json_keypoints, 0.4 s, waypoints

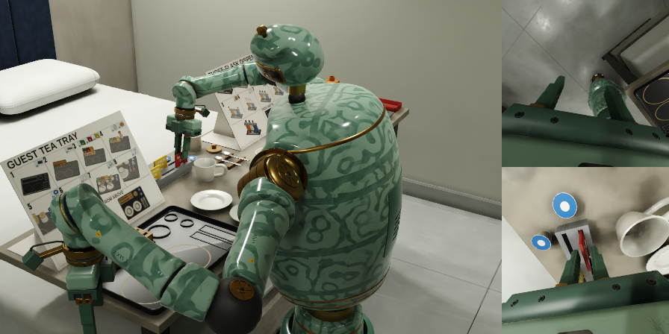R 579 -391 69, 5 19 -98, -97 26 0, 20. L 329 532 198, 0 0 -100, 38 -93 0, 70. Base. Camera -199 1261 903, 28 -85 -44, -95 -31 0
{"right": {"points": [572.9, -413.3, 186.4, 598.5, -395.8, 68.8, 560.1, -385.7, 68.7]}, "left": {"points": [329.1, 532.0, 317.6, 346.1, 489.9, 197.8, 312.2, 573.1, 197.5]}, "base": [0.0, 0.0, 0.000]}

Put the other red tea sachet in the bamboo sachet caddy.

{"right": {"points": [572.9, -413.2, 186.8, 589.2, -393.1, 69.2, 569.8, -388.0, 69.1]}, "left": {"points": [327.8, 531.1, 317.5, 345.6, 490.5, 197.3, 311.6, 573.7, 197.8]}, "base": [0.1, 0.7, 0.001]}
